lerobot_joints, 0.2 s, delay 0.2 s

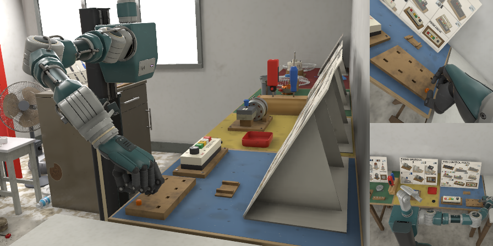R joints 55 90 -75 59 132 -47 -54, 428 -668 36, 0 1 -100, 100 9 0, 9, tips 17 30 106, 18 64 107, 7 44 74, -10 40 66, -22 39 59. Torso joints 631. Camera 824 -1332 383, -38 89 -24, 92 38 -6
{"j1.pos": 55.1, "j2.pos": 90.2, "j3.pos": -75.1, "j4.pos": 58.7, "j5.pos": 131.7, "j6.pos": -47.0, "j7.pos": -54.3, "grip.pos": 9, "thumb_x.pos": 17.4, "thumb_y.pos": 29.9, "thumb_z.pos": 105.9, "index_x.pos": 17.7, "index_y.pos": 64.0, "index_z.pos": 107.3, "middle_x.pos": 6.5, "middle_y.pos": 43.7, "middle_z.pos": 74.1, "ring_x.pos": -10.2, "ring_y.pos": 40.0, "ring_z.pos": 65.6, "little_x.pos": -21.9, "little_y.pos": 38.9, "little_z.pos": 59.2, "t1.pos": 630.6}

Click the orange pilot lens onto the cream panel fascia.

{"j1.pos": 54.7, "j2.pos": 89.9, "j3.pos": -75.3, "j4.pos": 58.4, "j5.pos": 132.2, "j6.pos": -46.4, "j7.pos": -54.7, "grip.pos": 11, "thumb_x.pos": 17.3, "thumb_y.pos": 29.0, "thumb_z.pos": 106.2, "index_x.pos": 17.0, "index_y.pos": 65.2, "index_z.pos": 107.6, "middle_x.pos": 6.5, "middle_y.pos": 43.8, "middle_z.pos": 74.5, "ring_x.pos": -9.8, "ring_y.pos": 40.0, "ring_z.pos": 65.4, "little_x.pos": -21.1, "little_y.pos": 39.3, "little_z.pos": 59.2, "t1.pos": 630.6}
